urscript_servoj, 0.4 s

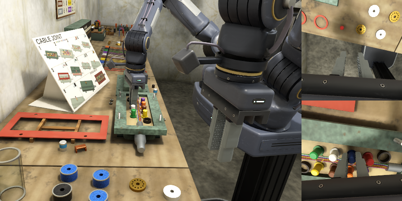R joints 7 48 31 106 -56 54 55, 435 -87 70, 0 0 -100, 9 -100 0, 15. L joints 13 13 -15 96 -16 64 -22, 392 435 217, -1 0 -100, 0 -100 0, 23. Torso joints 585. Base. Camera 601 729 427, -25 -89 -38, -97 24 9
servoj([0.1163, 0.8340, 0.5446, 1.8547, -0.9710, 0.9346, 0.9647]) # right
rq_move(221) # right
servoj([0.2338, 0.2188, -0.2632, 1.6699, -0.2843, 1.1122, -0.3779]) # left
rq_move(202) # left
set_torso([0.585])
set_base([0.000, 0.000, 0.0000])

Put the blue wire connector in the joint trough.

servoj([0.1168, 0.8314, 0.5477, 1.8519, -0.9661, 0.9407, 0.9606]) # right
rq_move(186) # right
servoj([0.2346, 0.2202, -0.2635, 1.6711, -0.2841, 1.1096, -0.3780]) # left
set_base([0.000, 0.000, -0.0003])
